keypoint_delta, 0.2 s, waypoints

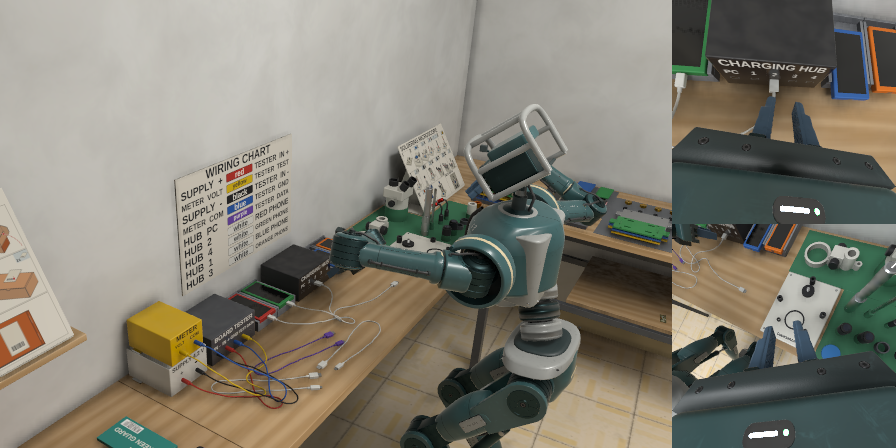R 491 828 2045, -67 74 -5, -7 1 100, 26. L 39 1001 1779, -50 75 44, 67 1 74, 25. Base. Camera 1087, 2 43 90, 100 -4 0

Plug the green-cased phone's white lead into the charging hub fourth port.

R500500500 L507498494538500518524500534 B500500500
